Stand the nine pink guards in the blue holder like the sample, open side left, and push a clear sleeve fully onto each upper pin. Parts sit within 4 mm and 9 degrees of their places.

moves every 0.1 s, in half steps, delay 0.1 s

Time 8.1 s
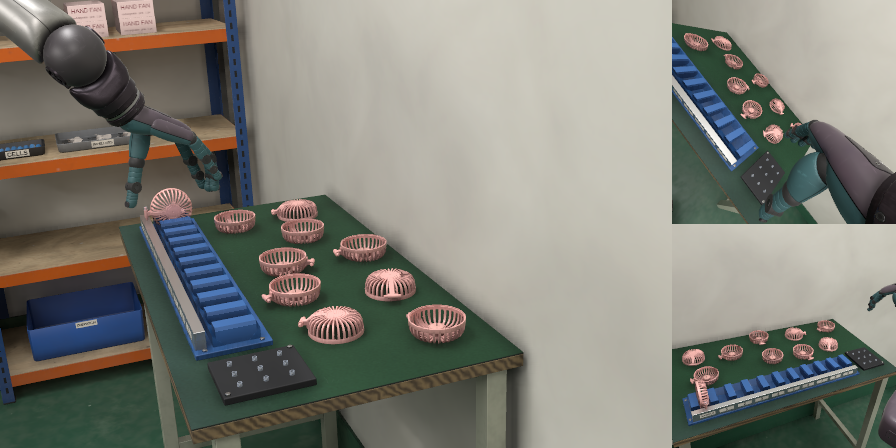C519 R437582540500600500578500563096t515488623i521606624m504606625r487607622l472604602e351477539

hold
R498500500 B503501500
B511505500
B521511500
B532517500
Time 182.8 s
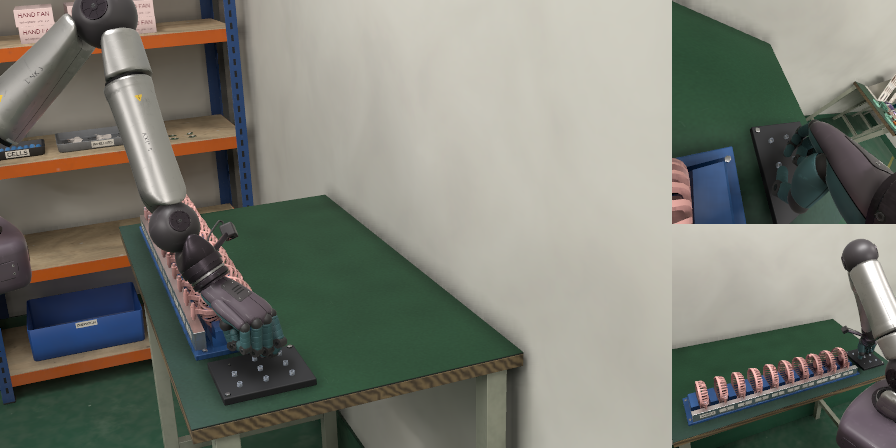C519 R462652540499600501590501456006t517532606i518562607m507544574r490540566l478539559e410524586

hold
hold
hold
hold
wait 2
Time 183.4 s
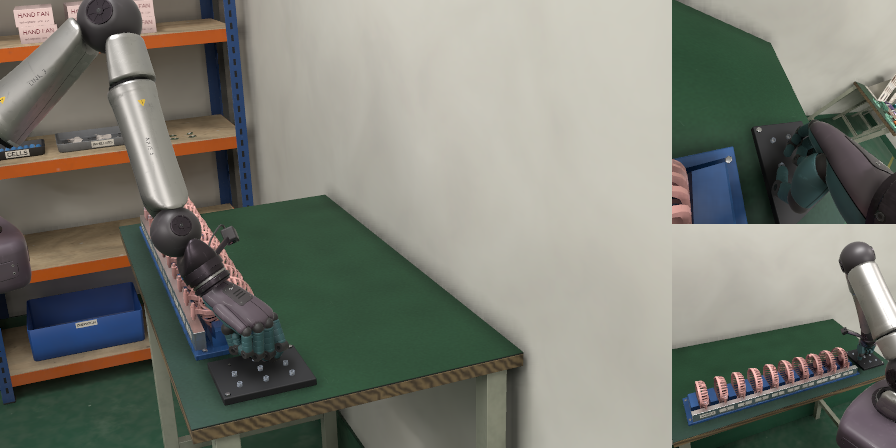C519 R462653540500600501590501456006t517532606i518562607m507544574r490540566l478539559e411526587

R496500500
hold
hold
R498498500
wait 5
R500498500498502498500t500505500i500495500
hold
R498500502
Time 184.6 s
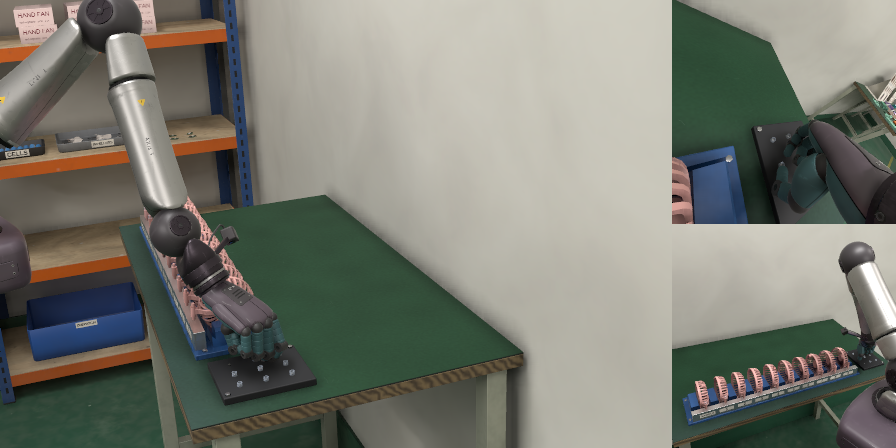C519 R462653540500600501590501456005t517533606i518562608m507544574r490540566l478539559e411526587

Rt500497500i500495500
Ri500495500
hold
Rt500499500i500499500
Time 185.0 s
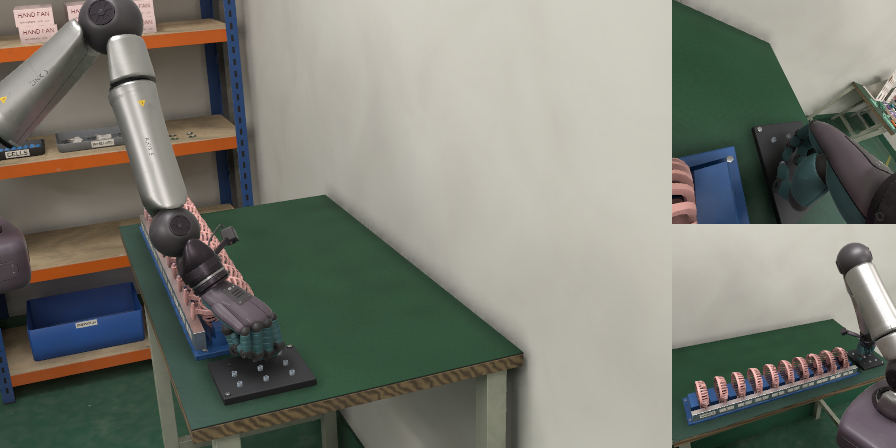C519 R462653540500600500589500455001t517533606i519555608m507544574r490540566l478539559e411527589

Rt500503499i500498499m500500499r500500499l501500499
Rt500504500i500497500m499500501r500500501l500500501
Rt500505500
Rt500500501i500500501r500500501l500500501
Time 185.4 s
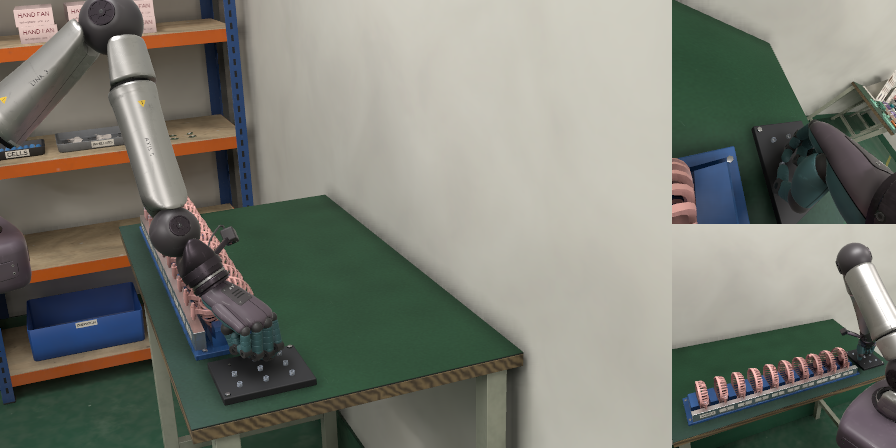C519 R462653540500600500589500455000t517534606i519553608m507544573r490540565l479539559e411527589

Rt501502499i501498498m500500499r500500498l501500499
Ri501497497m500500497r500500497l501500497
Rt501504498i501496497
Ri500496498m500500497r500500497l501500497
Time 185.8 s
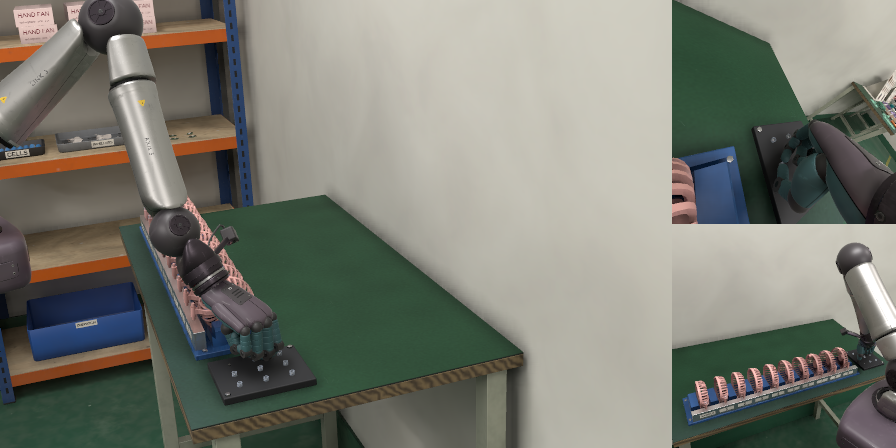C519 R462653540500600500589500455000t518535606i519553608m506544573r490540565l479539559e411527589

Rm500500497r500500497
Rt500503499l501499500
Rl501499500
hold
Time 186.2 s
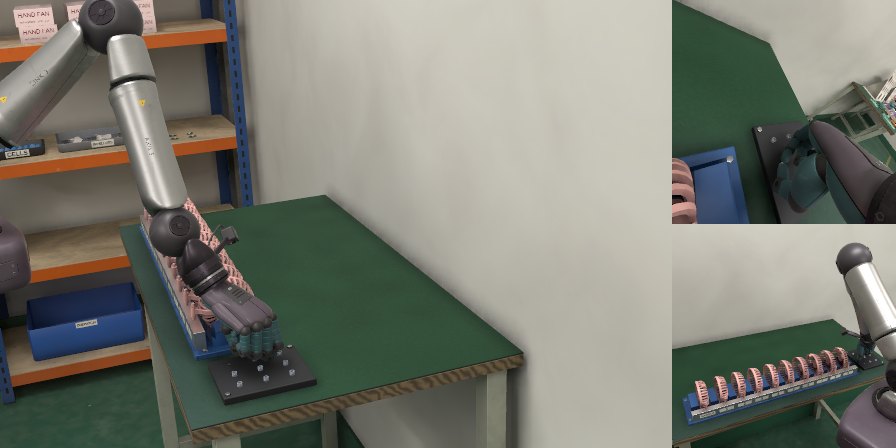C519 R462653540500600500589500455000t518535606i519552608m506544569r490540562l479539556e411527589

hold
hold
hold
hold
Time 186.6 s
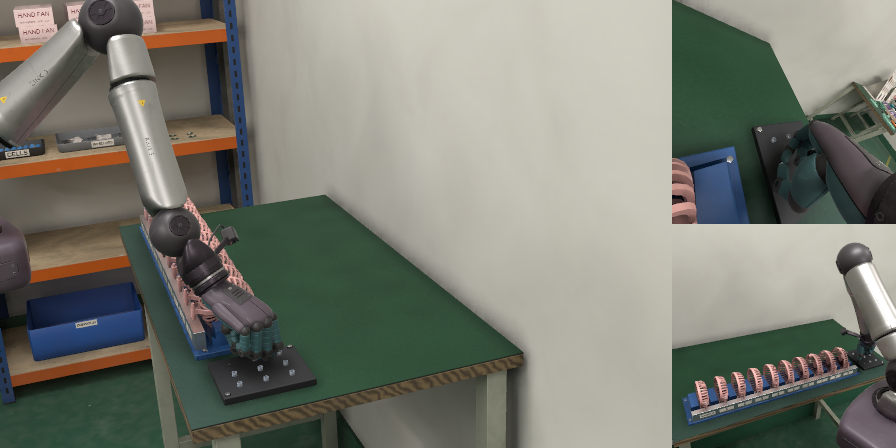C519 R462653540500600500589500455000t518535606i519552608m506544569r490540561l480538556e411527589

hold
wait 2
R498498500
R498496500
R498494500
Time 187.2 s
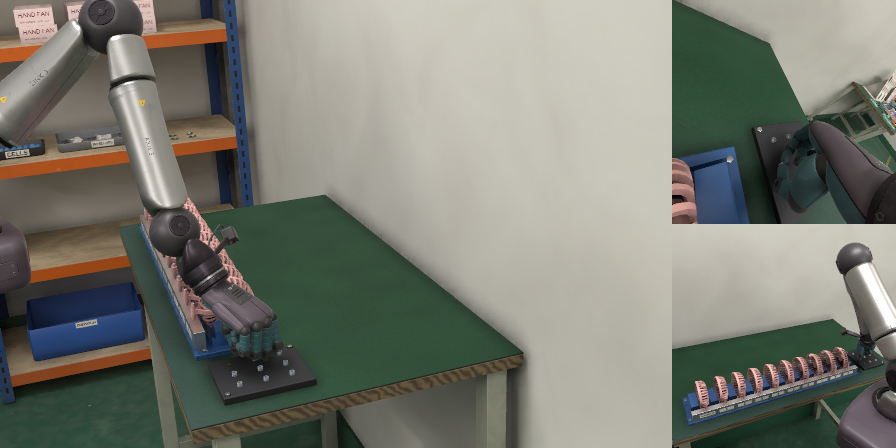C519 R462653540500600500589500455000t518535606i519552608m506544569r490540561l480538556e411527589

R500492500
R500490498
R498486498
R492480497
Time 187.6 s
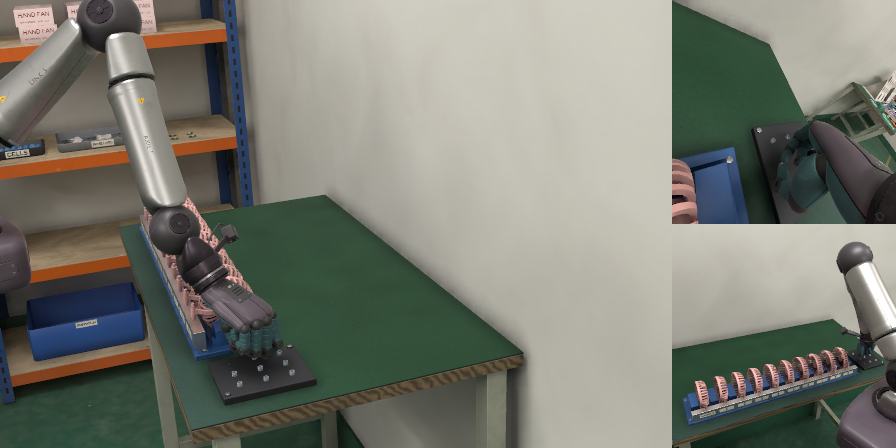C519 R462652540500600500589500455000t518535606i519552608m506544569r490540561l480538556e410526589

R484472498
R472458503
R459444512
R442434534
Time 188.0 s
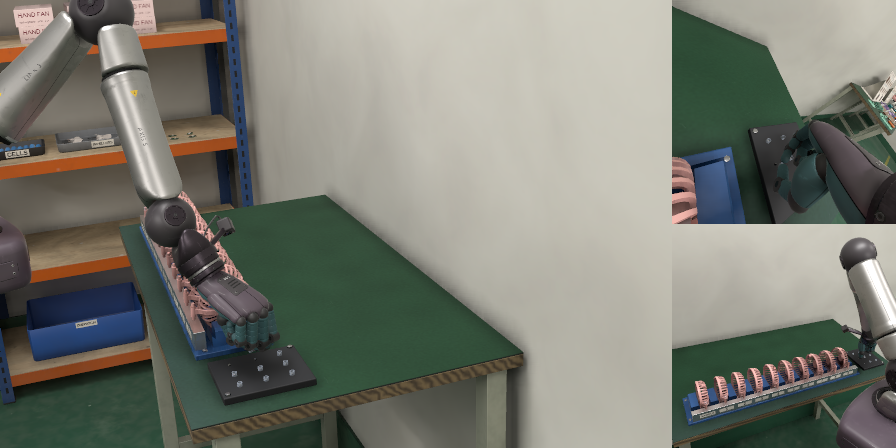C519 R460648540500600500589500455000t518535606i519552608m506544569r490540561l480538556e407522588

R428428557
R421434580502500502500
R420442594
R421452604
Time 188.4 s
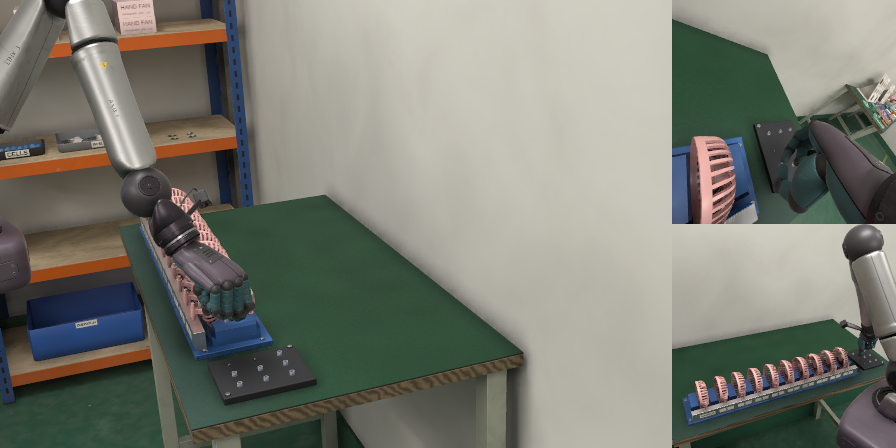C519 R450637548501600500589499455000t518535606i519552608m506544569r490540561l480538556e393511592

R424460611
R428468615
R431474618502500502500
R433478622
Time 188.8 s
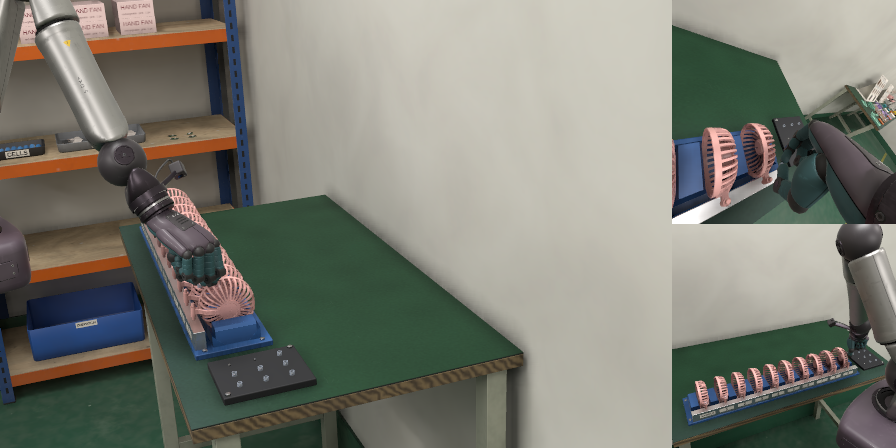C519 R438630565500600500589500455000t518535606i519552608m506544569r490540561l480538556e373505604

R435480624
R437484626
R439488626502498502500
R441490627
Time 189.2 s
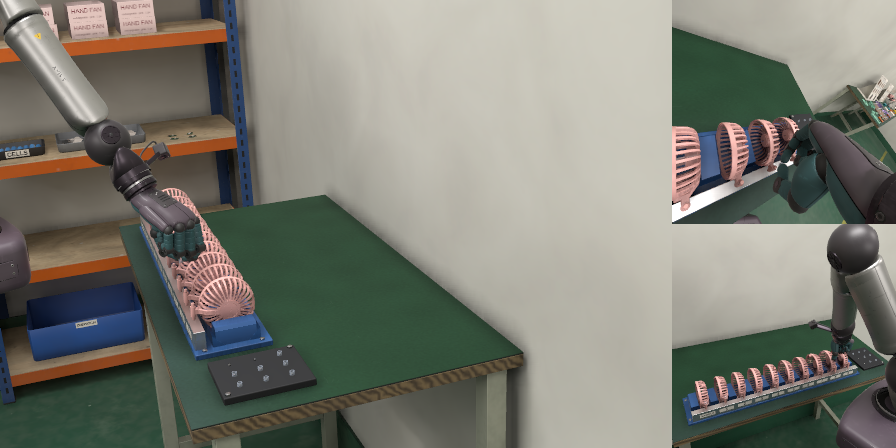C519 R428627585499600501589501455000t518535606i519552608m506544569r490540561l480538556e351506614

R443492627e394518517
R444494629e404520512
R446498629502500502500e416524511
R448500629e426528512
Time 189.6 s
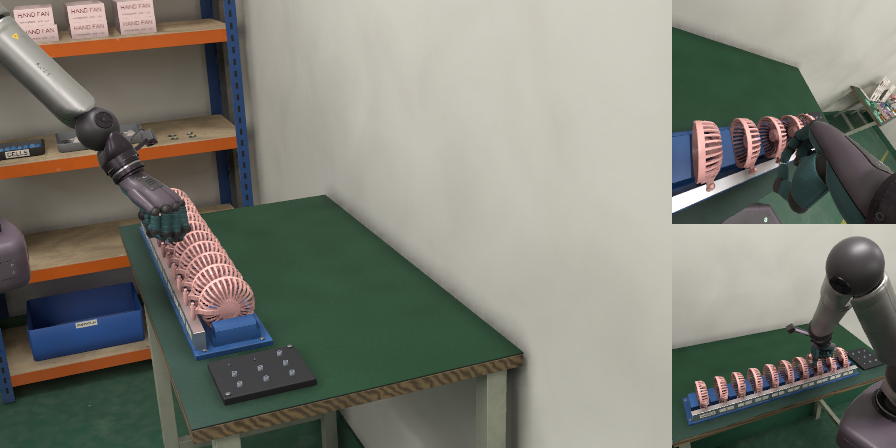C519 R418625606499600501589502455000t518535606i519552608m506544569r490540561l480538556e333509618

R450504630e438530514
R450506630e448532517
R452508630502500502500e458534522
R454510630504500502500
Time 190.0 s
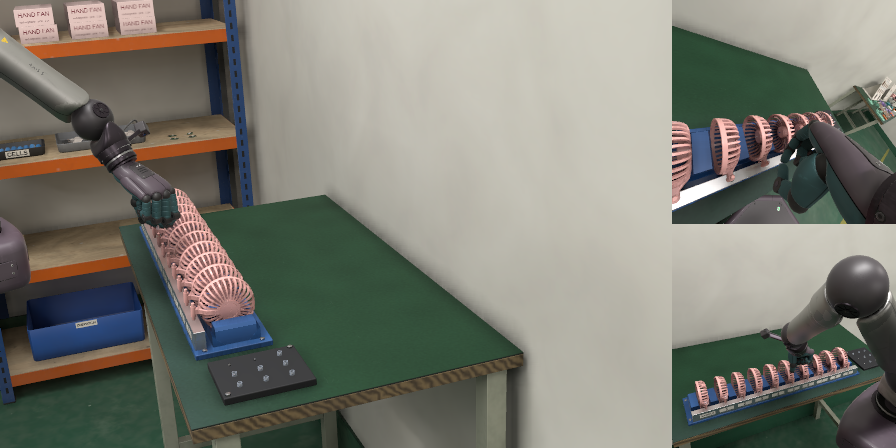C519 R410626627498600502589502455000t518535606i519552608m506544569r490540561l480538556e322514621

R458514630
R462520631
R468524629
R478528614
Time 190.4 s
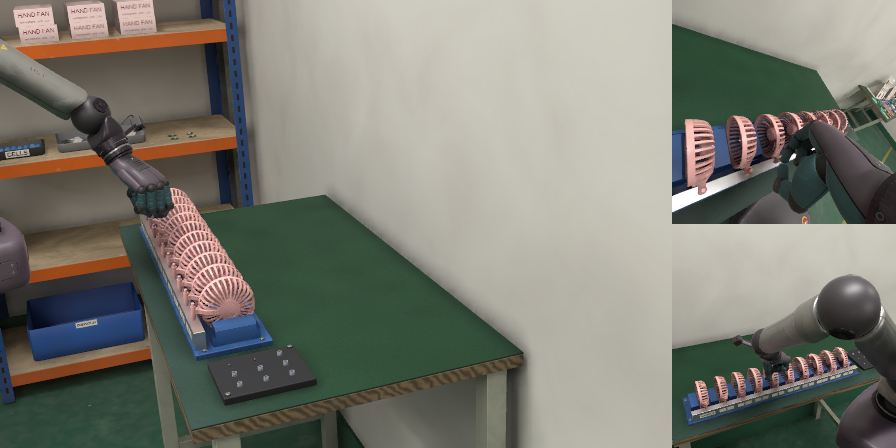C519 R403628648498600503589503455000t518535606i519552608m506544569r490540561l480538556e316521626

R488530593502500502500
R499530564
R506526541
hold
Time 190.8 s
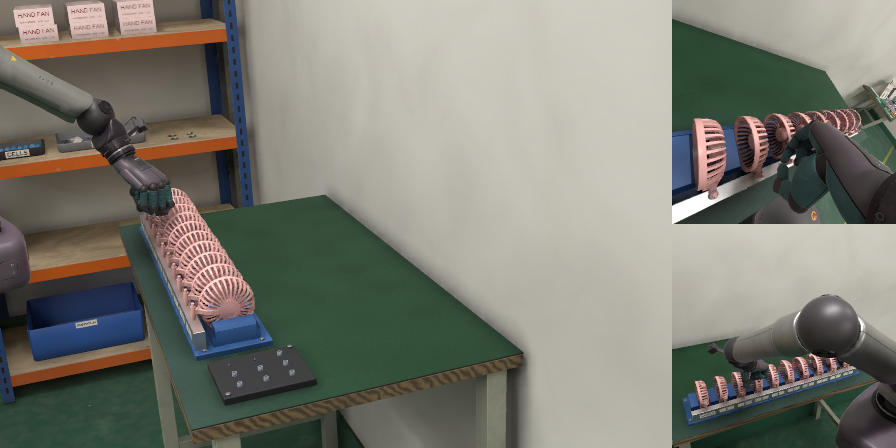C519 R400633665497600503589504455000t518535606i519552608m506544569r490540561l480538556e317529632

R503508506
hold
hold
hold
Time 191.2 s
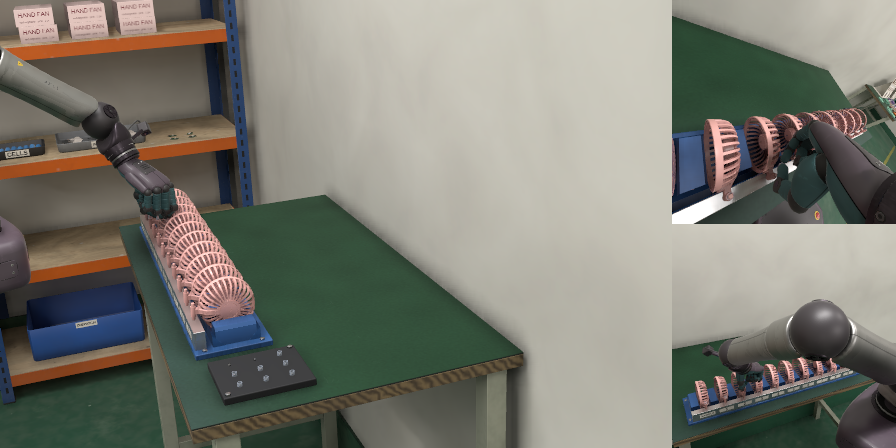C519 R401635668497600503589505455000t518535606i519552608m506544569r490540561l480538556e318531634

hold
hold
R502496496
hold
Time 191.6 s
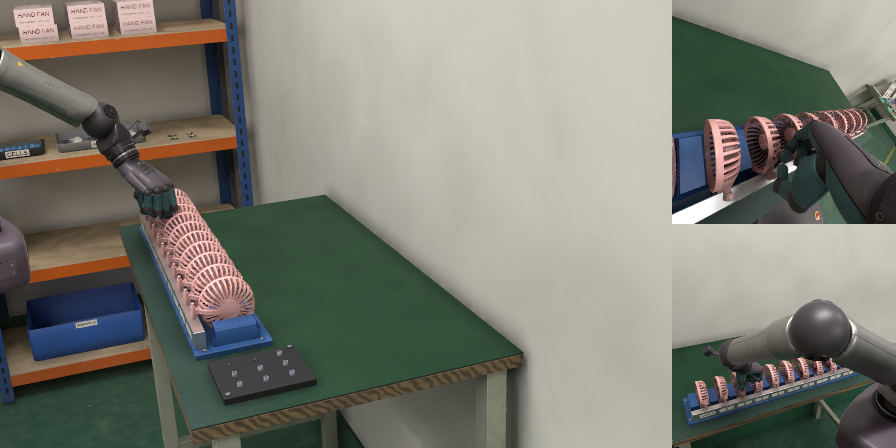C519 R401635668497600503589505455000t518535607i519552608m506544569r490540561l480538556e318531634

hold
hold
hold
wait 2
R488502499
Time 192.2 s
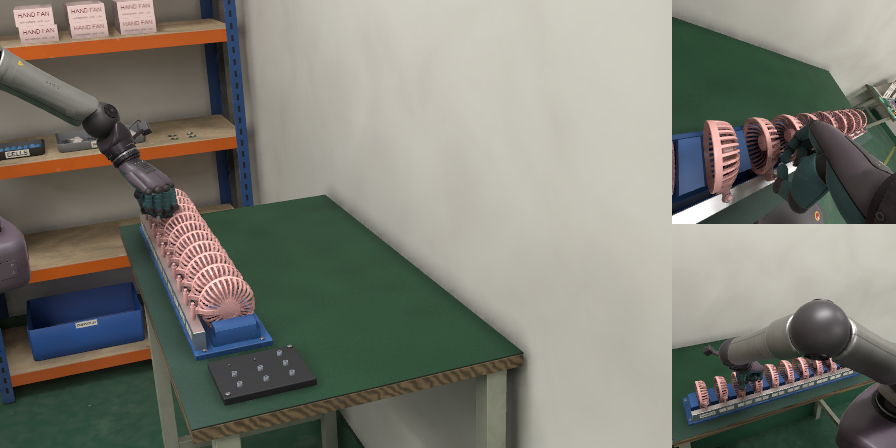C519 R402635668497600503589505455000t518534607i519552608m506544569r490540561l480538556e318531634

R480506500
R478508502
R484510500
R492510499
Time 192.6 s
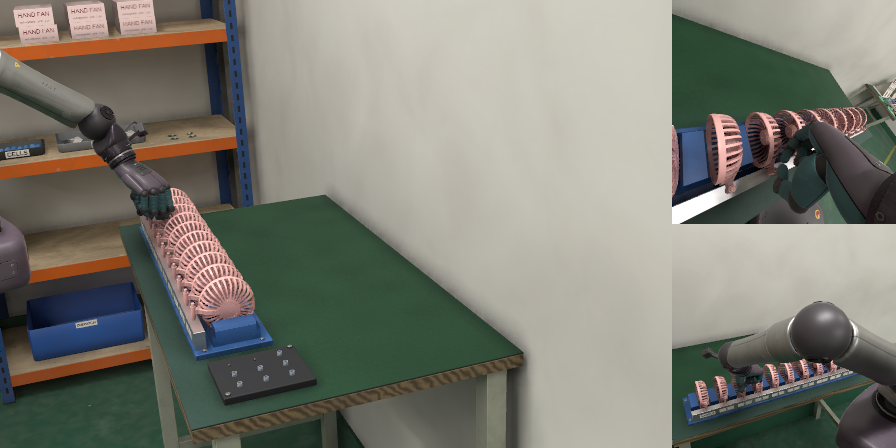C519 R399636668497600503589505455000t518534607i519552608m506544569r490540561l480538556e317531634

R498510498
R498508498
R500508498
hold
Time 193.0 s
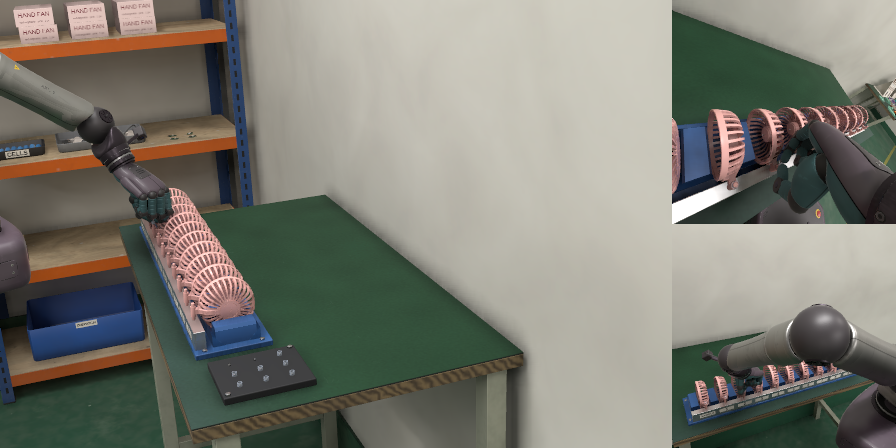C519 R398638668497600503589505455000t518534607i519552608m506544569r490540561l480538556e316532635

hold
hold
R500498498
R500496498
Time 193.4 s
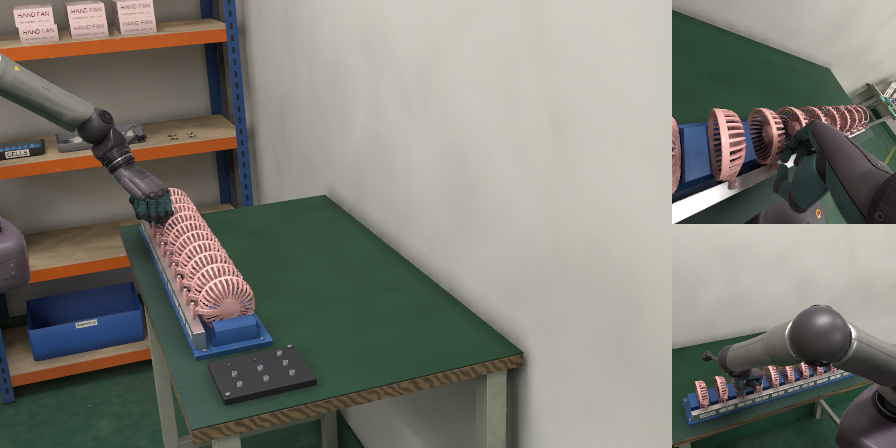C519 R398638668497600504589505455000t518534606i519552608m506544569r490540561l480538556e316532635

R500494498
hold
hold
R498500498
